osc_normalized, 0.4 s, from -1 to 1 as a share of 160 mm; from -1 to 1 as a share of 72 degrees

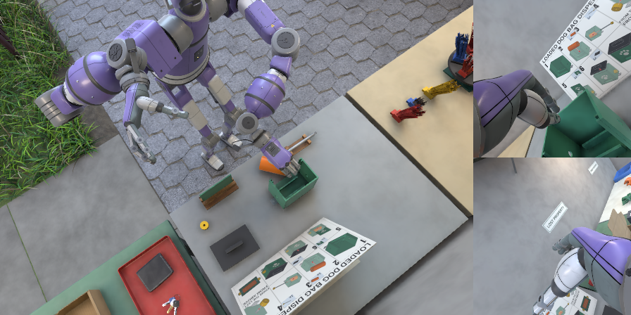R 413 -393 1433, 97 12 -19, 12 -99 0, 96, tips 15 -12 123, 21 106 124, 4 106 125, -13 107 122. L 604 -159 1007, 52 15 -84, -85 22 -49, 1, tips 15 -38 125, 21 -54 126, 4 -54 125, -13 -55 122. Base. Camera 755 -492 2037, -29 24 -93, 76 65 -7

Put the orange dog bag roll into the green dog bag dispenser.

[0.000, 0.000, 0.000, 0.000, 0.000, 0.000, -1.00, 0.000, 0.000, 0.000, 0.000, 0.000, 0.000, 0.000, 0.000, 0.000, 0.000, 0.000, 0.000, -0.181, 0.076, -0.130, 0.037, 0.051, -0.216, -0.10, -0.001, 0.137, -0.002, 0.000, -0.142, -0.003, 0.000, -0.132, -0.001, 0.000, -0.131, 0.000, 0.000, 0.000, 0.000]
